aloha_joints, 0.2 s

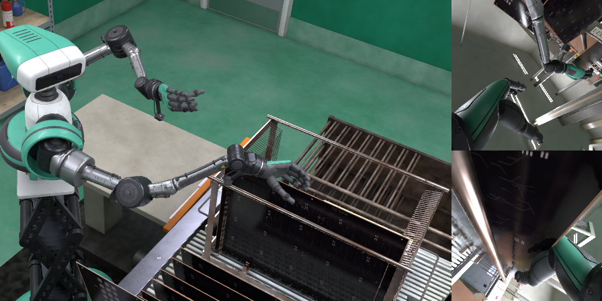R joints 79 42 -28 52 42 -57 -81, 696 -545 413, 57 -71 -41, 74 66 -14, 59, tips 15 10 125, 21 84 126, 4 84 125, -12 84 122, -27 86 109. L joints 115 13 -92 100 -14 -33 29, 453 -237 563, 89 -35 30, 40 91 -13, 96, tips 15 12 123, 21 -106 124, 4 -106 125, -13 -107 122, -28 -104 102. Torso joints 440. Camera 43 -1737 1606, 26 74 -62, 96 -25 10
[2.006, 0.221, -1.607, 1.753, -0.244, -0.569, 0.512, 1.00, 0.015, 0.012, 0.123, 0.021, -0.106, 0.124, 0.004, -0.106, 0.125, -0.013, -0.107, 0.122, -0.028, -0.104, 0.102, 1.381, 0.740, -0.486, 0.902, 0.739, -1.003, -1.407, 0.62, 0.015, 0.010, 0.125, 0.021, 0.084, 0.126, 0.004, 0.084, 0.125, -0.012, 0.084, 0.122, -0.027, 0.086, 0.109, 0.440]

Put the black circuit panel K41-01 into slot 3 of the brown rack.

[2.006, 0.221, -1.607, 1.753, -0.244, -0.569, 0.512, 1.00, 0.015, 0.012, 0.123, 0.021, -0.106, 0.124, 0.004, -0.106, 0.125, -0.013, -0.107, 0.122, -0.028, -0.104, 0.102, 1.401, 0.733, -0.489, 0.886, 0.737, -1.009, -1.415, 0.61, 0.015, 0.010, 0.125, 0.021, 0.083, 0.125, 0.004, 0.083, 0.125, -0.012, 0.085, 0.122, -0.027, 0.086, 0.109, 0.440]
